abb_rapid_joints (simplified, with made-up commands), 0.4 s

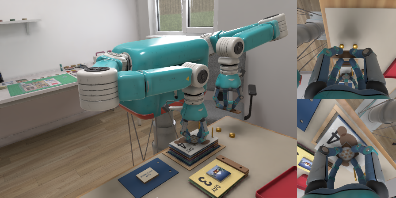R joints 83 57 -74 127 91 -85 -1, 350 -168 919, 0 0 -100, 2 100 0, 34, tips 0 -22 122, 25 0 122, 0 25 122, -25 0 122. L joints 104 32 -80 108 -77 82 142, 350 14 973, 1 0 -100, 70 71 1, 25, tips 0 19 122, 20 0 123, 0 -19 123, -18 0 122. Torso joints 402. Base. Camera 780 -653 1308, -76 55 -36, 61 79 -8
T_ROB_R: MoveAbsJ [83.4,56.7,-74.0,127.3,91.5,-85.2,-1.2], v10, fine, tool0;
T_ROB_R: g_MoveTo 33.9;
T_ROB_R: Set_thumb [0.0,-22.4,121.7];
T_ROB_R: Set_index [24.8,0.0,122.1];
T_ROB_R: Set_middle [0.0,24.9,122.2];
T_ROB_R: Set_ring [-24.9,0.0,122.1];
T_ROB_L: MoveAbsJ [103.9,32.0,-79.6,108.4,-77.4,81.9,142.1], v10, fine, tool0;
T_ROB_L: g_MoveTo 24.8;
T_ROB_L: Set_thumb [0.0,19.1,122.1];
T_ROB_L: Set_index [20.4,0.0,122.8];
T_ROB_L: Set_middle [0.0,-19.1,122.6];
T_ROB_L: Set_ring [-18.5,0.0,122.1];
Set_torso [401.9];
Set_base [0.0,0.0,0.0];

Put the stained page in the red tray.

T_ROB_R: MoveAbsJ [83.5,57.1,-73.9,127.4,91.7,-85.3,-1.4], v10, fine, tool0;
T_ROB_R: g_MoveTo 19.0;
T_ROB_R: Set_thumb [0.0,-18.3,120.0];
T_ROB_R: Set_index [15.9,0.0,119.0];
T_ROB_R: Set_middle [0.0,15.5,119.0];
T_ROB_R: Set_ring [-16.4,0.0,119.0];
T_ROB_L: g_MoveTo 9.9;
T_ROB_L: Set_thumb [0.0,12.7,119.1];
T_ROB_L: Set_index [8.4,0.0,117.4];
T_ROB_L: Set_middle [0.0,-7.1,117.5];
T_ROB_L: Set_ring [-9.0,0.0,117.6];
Set_base [0.2,0.0,0.0];
